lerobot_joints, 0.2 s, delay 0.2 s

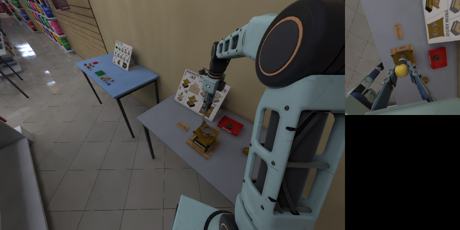R joints -18 24 -2 90 1 66 130, 518 150 310, -1 0 -100, 92 -39 0, 31. Torso joints 412. Base. Camera -5 162 750, 66 23 -72, 34 -94 0
{"j1.pos": -18.4, "j2.pos": 24.3, "j3.pos": -1.7, "j4.pos": 89.8, "j5.pos": 0.6, "j6.pos": 66.3, "j7.pos": 129.6, "grip.pos": 22, "t1.pos": 412.1, "forward.pos": 0.0, "left.pos": 0.0, "turn_left.pos": 0.0}

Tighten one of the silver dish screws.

{"j1.pos": -16.6, "j2.pos": 23.8, "j3.pos": 1.0, "j4.pos": 89.3, "j5.pos": -0.8, "j6.pos": 67.2, "j7.pos": 115.8, "grip.pos": 15, "t1.pos": 412.1, "forward.pos": 0.0, "left.pos": 0.0, "turn_left.pos": 0.0}
